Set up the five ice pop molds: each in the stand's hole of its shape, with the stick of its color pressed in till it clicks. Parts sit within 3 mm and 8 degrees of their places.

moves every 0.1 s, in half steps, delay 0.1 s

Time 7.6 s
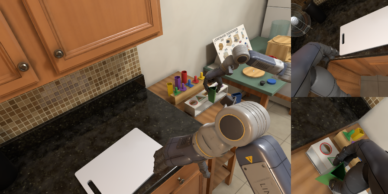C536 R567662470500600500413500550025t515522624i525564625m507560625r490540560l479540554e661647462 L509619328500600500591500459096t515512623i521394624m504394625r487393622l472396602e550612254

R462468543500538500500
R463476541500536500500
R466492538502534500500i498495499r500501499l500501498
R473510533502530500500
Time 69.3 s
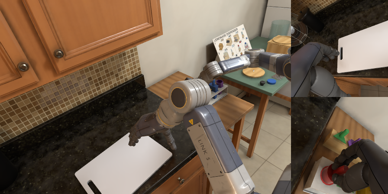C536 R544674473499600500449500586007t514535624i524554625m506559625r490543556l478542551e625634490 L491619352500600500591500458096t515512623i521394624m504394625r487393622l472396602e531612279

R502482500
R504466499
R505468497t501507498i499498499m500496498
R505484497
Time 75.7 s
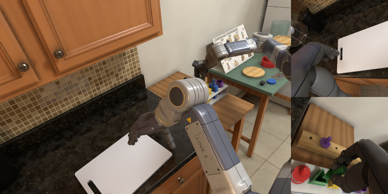C536 R555655482500600500465500594007t515533624i524553625m506557625r490542556l478541551e633616494 L491619353500600500591500458096t515512623i521394624m504394625r487393622l472396602e532611279

R504532503501492504500
R504552501
R502560500
R500556498e503524496
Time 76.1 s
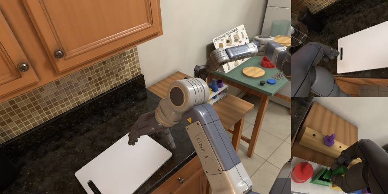C536 R555666483499600500461499592007t515533624i524553625m506557625r490542556l478541551e637623493 L491619353500600500591500458096t515512623i521394624m504394625r487393622l472396602e532611279

R502546498e503518496
R502534498e502512498
R502524498500500500500e498510498
R502518500500500498500
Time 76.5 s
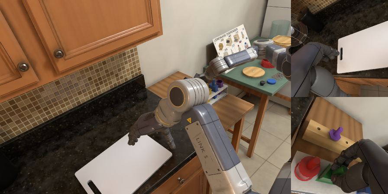C536 R555674482498600500461499592007t515533624i524553625m506556625r490542556l478541551e637626493 L491619353500600500591500458096t515512623i521394624m504394625r487393622l472396602e532611279

R502520500
R502530500498500498500
R502536498
R504538501
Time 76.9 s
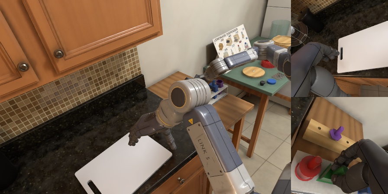C536 R555674482498600501461499592007t515533624i524553625m506557625r490542556l478541551e637626492 L491619352500600500591500458096t515512623i521394624m504394625r487393622l472396602e532611279

R504536501
R502522500
R502504500
R504484501
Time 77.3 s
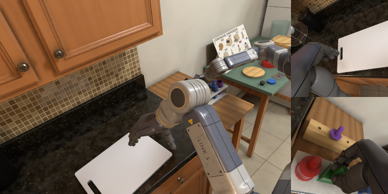C536 R555674482499600500461500592007t515532624i524552625m506556625r490542556l478541551e637627492 L491619352500600500591500458096t515512623i521394624m504394625r487393622l472396602e532612279

R504468499e497474505
R505468497e493478503
hold
R503496496
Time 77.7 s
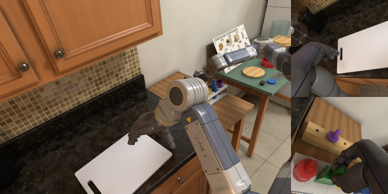C536 R555669482500600500461500592007t515533624i524552625m506556625r490542556l478541551e636624493 L491619352500600500591500458096t515512623i521394624m504394625r487393622l472396602e532611279

hold
hold
R502520500t501506499i499497499m500497499
R502536498t500501500i500499500m500499500
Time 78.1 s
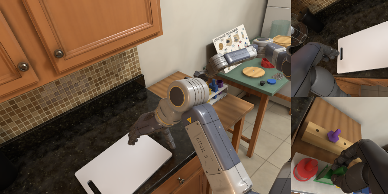C536 R555670483500600500461500592007t515533624i524552625m506556625r490542556l478541551e636624493 L491619353500600500591500458096t515512623i521394624m504394625r487393622l472396602e532611279

R502526498t500499500i500501500m500501500
Rt500497500i500503500m500503500
Rt500496500i500505500m500504500
R502498498t500493500i500511500m500509500r500499502l500499501
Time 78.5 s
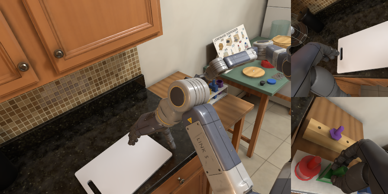C536 R555674482499600500461500592012t515529624i524554625m506559625r490542556l478541551e637627492 L491619352500600500591500458096t515512623i521394624m504394625r487393622l472396602e532611279

R502470500t500489500i502522500m500517500l500499503
R502440502t500493500i499521500m500515500r500498506e492464507
R493436513i499511500m500508500r500499504l501499505
R480452528i499501500m500501500
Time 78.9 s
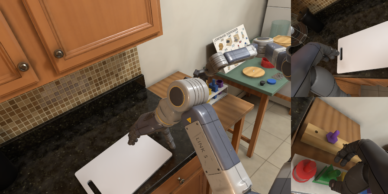C536 R555666483500600500461500592039t515521624i524575625m506574625r490541560l478540554e636623493 L491619353500600500591500458096t515512623i521394624m504394625r487393622l472396602e532611279

R460482555m500498500r500500502
R445508576500502500500r500500502l500500502
R437524587e464500499
R439530585502502500500r500500502l500500502
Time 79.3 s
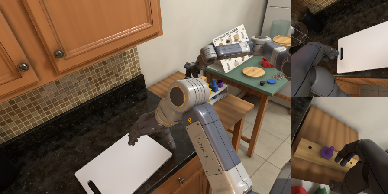C536 R543665499500600499462501593038t515520624i524573625m506573625r490540564l478539558e630620493 L491619353500600500591500458096t515512623i521394624m504394625r487393622l472396602e532612279

R451524569502502500500r500500502
R465518550
R482510527r500500501
hold
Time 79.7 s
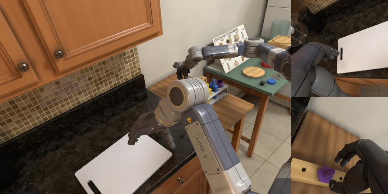C536 R535669510501600499463501593038t515521624i524573625m506573625r490540565l478539559e624621492 L491619353500600500591500458096t515512623i521394624m504394625r488393622l472396602e532612279

R502500500
hold
R502502498t500504500i500497500m500496500
R502518498t500505500i500496500
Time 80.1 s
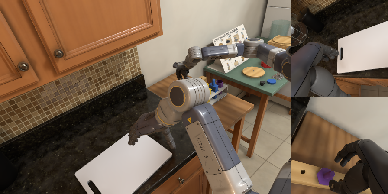C536 R534669510500600500463500593036t515521624i524573625m506572625r490540566l478539559e624622492 L491619353500600500591500458096t515512623i521394624m504394625r487393622l472396602e532612279

R502534500m500496500
R502542500t500504500i500496500m500496500e501518496
R502542500t500504500i500496500m500496500e499516496
R502536498t500504500m500496500e501516496
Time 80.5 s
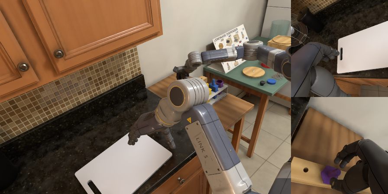C536 R534678511500600500463500593026t515527624i524568625m506567625r490540566l478539559e624626492 L491619353500600500591500458096t515512623i521394624m504394625r487393622l472396602e532611279

R502526498t500504500i500496500m500496500e498512498
R502512498t500504500i500496500m500496500
Rt500504500m500496500
Rt500504500i500496500m500496500
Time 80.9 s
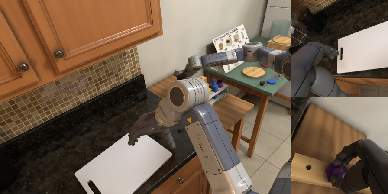C536 R535681511500600500463500593016t515531624i524563625m506562625r490540566l478539559e624627491 L491619353500600500591500458096t515512623i521394624m504394625r487393622l472396602e532611279

Rt500504500i500496500m500496500
Rt500504500i500496500m500496500
Rt500501500i500496500m501500500
Rt500499500i500496501
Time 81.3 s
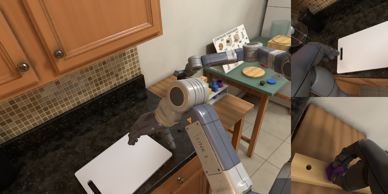C536 R535681511500600500463500593010t515534625i524559625m506559626r490540566l478539559e624627491 L491619353500600500591500458096t515512623i521394624m504394625r487393622l472396602e532611279

Ri500496500m500501499
Rt500503499i499500499m499498499
R500494498t500509498i499499499m499496499r500500499
R502464498t501512497i499499499m500495499r500500497l501500497
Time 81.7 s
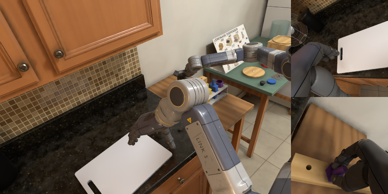C536 R534681511500600500463500593010t515534624i524558625m506559625r490540565l478539559e624627491 L491619353500600500591500458096t515512623i521394624m504394625r487393622l472396602e532611279

R502430498t501509497i499497499m500496499
R504408499i499496499m500495498r500500497e499458506
R508404500t500507498r500500497l500500498e501450506
R535416499l500500498e527460508
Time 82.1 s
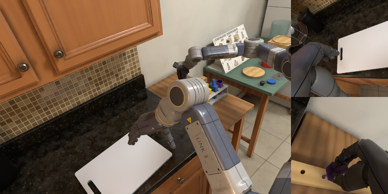C536 R535663511500600500463500593008t516535624i523558625m506559625r490540562l479540556e624618493 L491619353500600500591500458096t515512623i521394624m504394625r487393622l472396602e532611278

R564436495t500508498r500500497l500501498e556474507
R591452494t500509498m500495498r500500497l501501498e576482506
R605466495t500510497i499496498l500501498e594492499
R611472495t500511496i499495498m500494497r499501498l500501498e600498492
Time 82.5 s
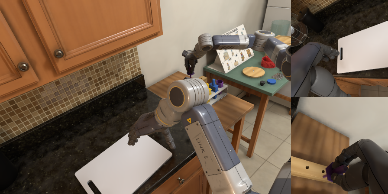C536 R553652510500600500463500593008t516535624i523557625m507559625r491540559l479541553e641615494 L491619353500600500591500458096t515512623i521394624m504394625r487393622l472396602e532611278

R611474495e601496484
R612480493r500501498l500501498e599506476
R609482494r500501499e603506466
R603500495498500500500e596514459
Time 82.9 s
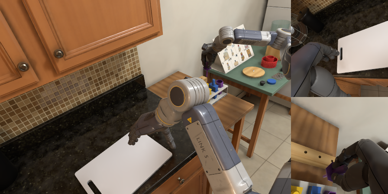C536 R577648509500600501463499593008t516535624i523557625m507559625r490541556l478542551e664615488 L491619353500600500591500458096t515512623i521394624m504394625r487393622l472396602e532611279

R589516494e583520456
R558534496r500502499
R527542497
R506530499
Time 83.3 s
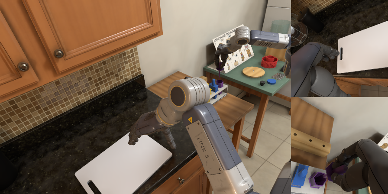C536 R590653508500600500463500593008t516535624i523557625m507559625r490543556l478542551e677619482 L491619353500600500591500458096t515512623i521394624m504394625r487393622l472396602e532611279

hold
hold
hold
Rt499510497m499494497
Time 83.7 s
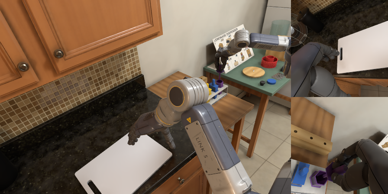C536 R590655508500600500463500593008t516535624i523557625m507559625r490543556l478542551e678622481 L491619353500600500591500458096t515512623i521394624m504394625r487393622l472396602e532611279

hold
R503502496502492500500
R503506495504480499500
R505518495504478499500
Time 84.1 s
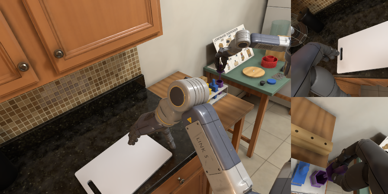C536 R590656508500600501456499590007t515535624i523557625m506559625r490543556l478542551e679623479 L491619353500600500591500458096t515512623i521394624m504394625r487393622l472396602e532611279

R505534497
R503546496
R500550498e506526491
R500546500i500497499e504520493
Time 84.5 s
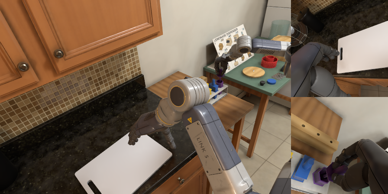C536 R591665508500600502452498588007t515535624i523557625m506559625r490543556l478542551e681628476 L491619353500600500591500458096t515512623i521394624m504394625r487393622l472396602e532611279

R502538500e499518494
R502528498e501516494
R502522498e503514495
R502520498498500502500e501510496
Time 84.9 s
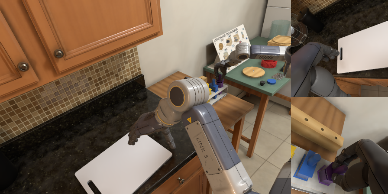C536 R591673508500600502452498588007t515535624i524557625m506559625r490543556l478542551e682632475 L491619353500600500591500458096t515512623i521394624m504394625r487393622l472396602e532611279

R502520498
R502522498496500499500
R502532498
R502536498t501511497i499496499m500494499
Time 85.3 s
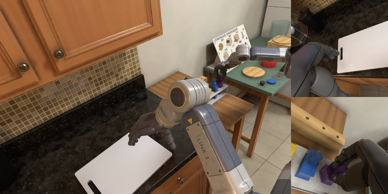C536 R591674508499600501452499588007t515536624i524557625m506560625r490543556l478542551e682633474 L491619352500600500591500458096t515512623i521394624m504394625r487393622l472396602e532611279

hold
R502526500
R502512500
R502492500
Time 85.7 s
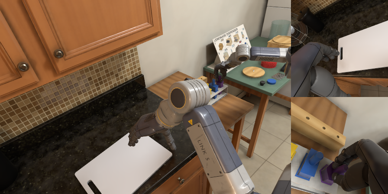C536 R591674508500600500452499588007t515536624i524557625m506559625r490543556l478542551e681633475 L491619352500600500591500458096t515512623i521394624m504394625r487393622l472396602e532612279

R502472498
R503464496
hold
R503492496
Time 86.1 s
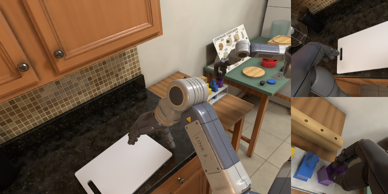C536 R591669508500600500452500588007t515536624i524557625m506559626r490543556l478542551e681631476 L491619353500600500591500458096t515512623i521394624m504394625r487393622l472396602e532611279

hold
hold
R500520500t500507498i499498499m500496498e500504498
R500536498t500501500i500499500m500499500e501512494
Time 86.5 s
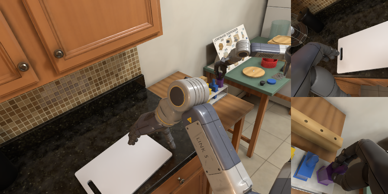C536 R591670508500600500452500588007t515536624i524557625m506559626r490543556l478542551e681631476 L491619353500600500591500458096t515512623i521394624m504394625r487393622l472396602e532611279

R501526496t500499500i500501500m500501500
Rt500498500i500503500m500503500
Rt500496500i500504500m500504500
R502498500t500493500i500508500m500507500r500499501l500499501
